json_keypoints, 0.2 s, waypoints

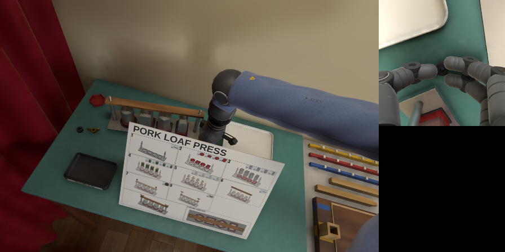R 713 -289 833, 0 0 -100, -90 45 0, 10, tips 0 -19 158, 15 12 159, -15 15 160. Base. Camera 285 -190 1608, 56 -2 -83, 16 -98 13
{"arm": {"points": [712.5, -288.5, 952.7, 726.0, -295.5, 832.7, 699.5, -282.3, 832.6], "thumb": [0.0, -18.5, 158.5], "index": [15.2, 12.4, 159.3], "middle": [-15.2, 14.7, 160.3]}, "base": [0.0, 0.0, 0.000]}

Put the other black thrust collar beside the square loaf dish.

{"arm": {"points": [712.2, -288.4, 946.9, 721.5, -293.2, 827.0, 703.5, -284.4, 826.9], "thumb": [0.0, -15.2, 156.3], "index": [15.2, 10.4, 158.4], "middle": [-15.2, 10.6, 158.3]}}
